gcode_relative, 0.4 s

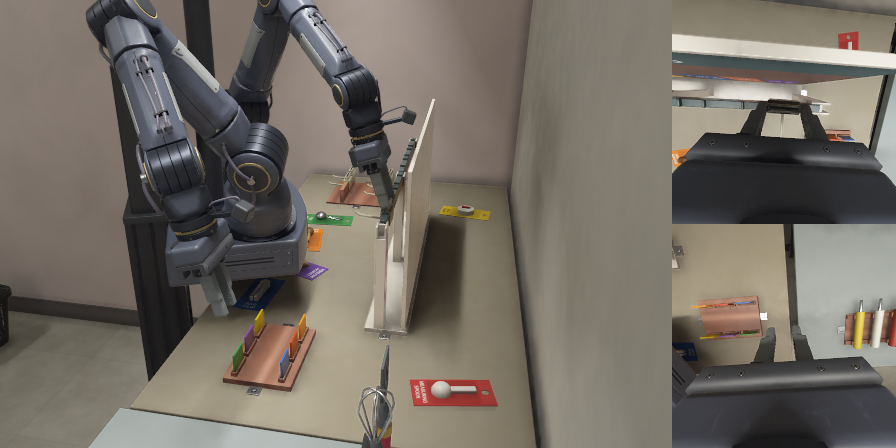R -27 -504 223, 23 -11 -97, -40 -91 0, 24. L 312 -237 271, 26 -17 -95, -43 -90 4, 49. Base. Camera -27 -1351 717, 19 90 -40, 98 -21 0

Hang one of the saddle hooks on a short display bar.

T2 G91 G1 X0.0 Y0.0 Z0.0 A0.0 B0.0 C0.0 S59.3
